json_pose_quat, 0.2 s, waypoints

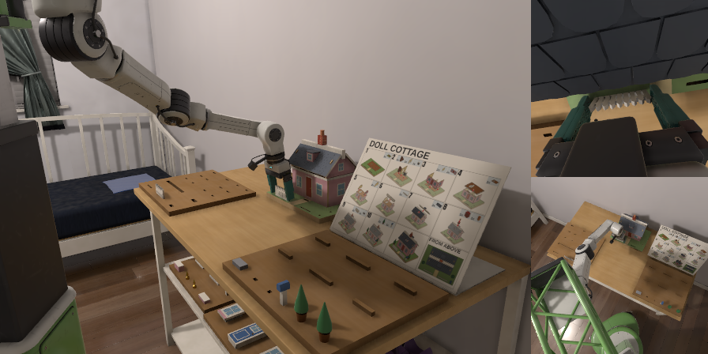R 741 -464 841, 9 -15 -98, -84 -54 0, 94. Base. Camera -625 -454 1314, 96 3 -29, 2 -100 -3
{"arm": {"position": [0.741, -0.464, 0.841], "rotation": [0.042, 0.873, -0.479, 0.076], "gripper": 0.094}, "base": [0.000, 0.000, 0.000]}

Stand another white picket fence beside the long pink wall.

{"arm": {"position": [0.740, -0.459, 0.863], "rotation": [0.044, 0.873, -0.479, 0.076]}, "base": [0.000, 0.000, 0.001]}
